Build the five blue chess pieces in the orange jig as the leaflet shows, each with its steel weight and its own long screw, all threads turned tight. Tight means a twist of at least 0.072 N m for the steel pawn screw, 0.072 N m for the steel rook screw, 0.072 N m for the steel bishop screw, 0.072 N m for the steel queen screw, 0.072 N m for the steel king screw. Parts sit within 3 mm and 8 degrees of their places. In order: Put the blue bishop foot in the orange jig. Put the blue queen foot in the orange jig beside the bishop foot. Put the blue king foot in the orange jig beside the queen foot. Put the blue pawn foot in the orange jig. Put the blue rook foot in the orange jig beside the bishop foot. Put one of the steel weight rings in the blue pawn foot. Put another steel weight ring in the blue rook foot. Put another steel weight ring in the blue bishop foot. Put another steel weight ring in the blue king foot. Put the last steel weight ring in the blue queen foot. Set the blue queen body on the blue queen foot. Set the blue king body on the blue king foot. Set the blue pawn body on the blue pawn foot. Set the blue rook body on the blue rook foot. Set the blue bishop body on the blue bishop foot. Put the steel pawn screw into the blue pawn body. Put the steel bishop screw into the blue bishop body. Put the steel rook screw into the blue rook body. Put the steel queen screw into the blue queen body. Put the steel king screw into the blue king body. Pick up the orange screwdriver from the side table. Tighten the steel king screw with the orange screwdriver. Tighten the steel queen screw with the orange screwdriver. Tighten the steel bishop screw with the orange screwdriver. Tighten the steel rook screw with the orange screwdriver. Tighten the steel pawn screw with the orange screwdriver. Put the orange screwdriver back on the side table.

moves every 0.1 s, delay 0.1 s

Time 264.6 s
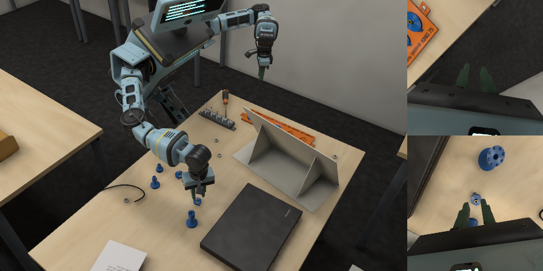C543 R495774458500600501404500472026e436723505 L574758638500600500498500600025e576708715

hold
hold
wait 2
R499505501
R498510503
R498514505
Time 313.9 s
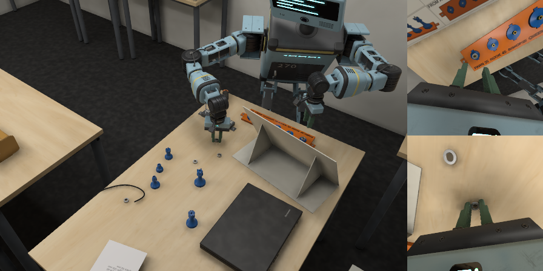C543 R514785548500600500400500510019e486724618 L616758547500600500483500599034e691707565

R501483500 L513495500
R505472503500501500500 L527496501e525494504
R511465507500504501500 L540499502e538497507
R522469514500508501500 L547500502
R532477521500511500500e498490503 L548500502
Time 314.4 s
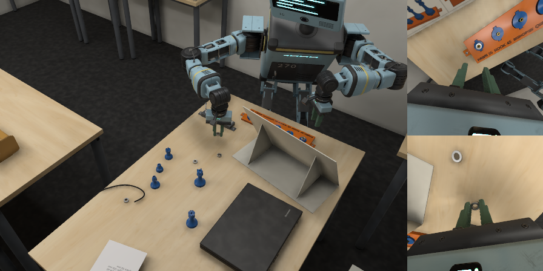C543 R516774549500600500401500512019e485721619 L627756548500600500483500599034e702706567

R538485525500513500500e500492500 L542500502
R541490526501514499500e502495496 L534500502
R542492527501515499500 L523503501
R542492527500515500500 L512505500
R543492526500515500500
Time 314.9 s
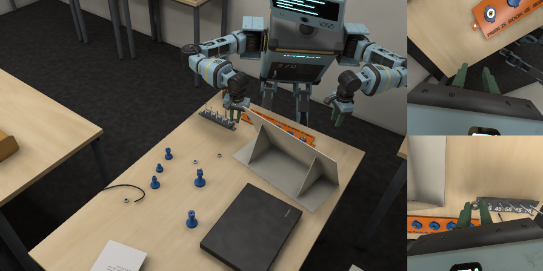C543 R537766563500600500407500537019e486717618 L648757549500600500483500599034e721707573

R544494524501515499500
R546496519500516499500 L500501500
R549498512500517499500e524497469
R550501503500517499500e530497465
R549504494501517500500e536500463 L500500500
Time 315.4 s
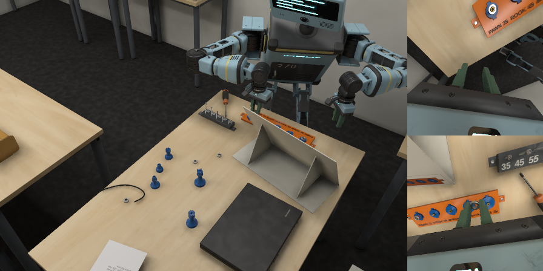C543 R562763574500600500422500562019e494716606 L649758549500600500483500599034e721708574

R547507485500517500500e539502465
R545510479500516499500e540503469
R543511476500516499500
R541511475500515499500
R534513477499512500500
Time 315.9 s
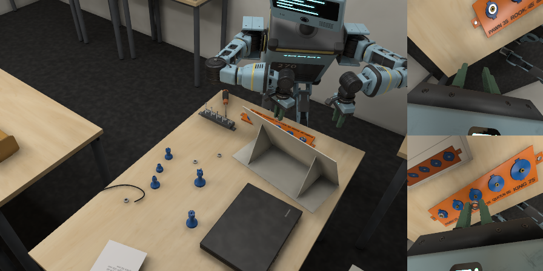C543 R588767565500600501445499584019e516717588 L649758549500600500483500599034e721708574

R526515482499509500500
R515514490499505499500
R505512496
R500507499
hold
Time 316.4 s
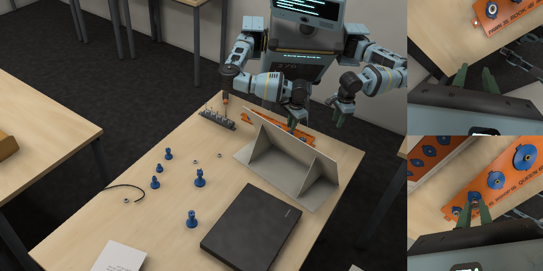C543 R600774557500600500458500591019e528721582 L649758549500600500483500599034e721708574

hold
R500500500
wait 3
R500504500
R500508500
R501510500
R501509500
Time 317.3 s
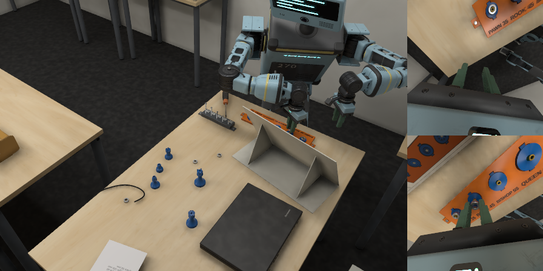C543 R600777557500600500458500591019e528722582 L649758549500600500483500599034e721708574

R500508500
R500507500
R500506500
R500505500
R500503500
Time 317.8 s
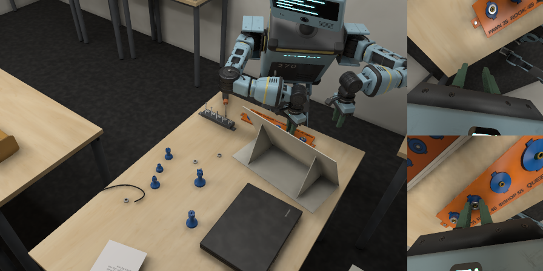C543 R600781557500600500458500591019e528725582 L649758549500600500483500599034e721708574

hold
hold
R500501500500501500515
hold
R500500500500500500500
